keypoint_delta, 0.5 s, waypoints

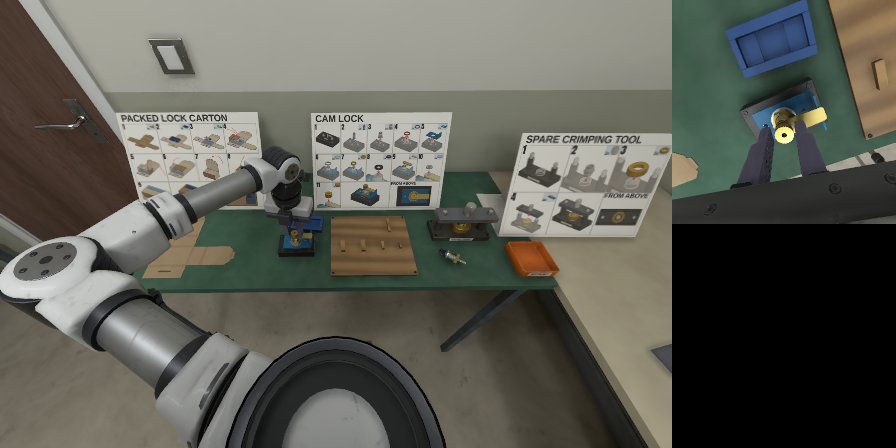R -115 554 438, 0 100 -1, 98 0 -18, 25. Base. Head 0 50. Camera 632, 0 77 64, 100 0 0

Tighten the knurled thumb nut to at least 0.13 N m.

R500500499519501456481501546 B500500500
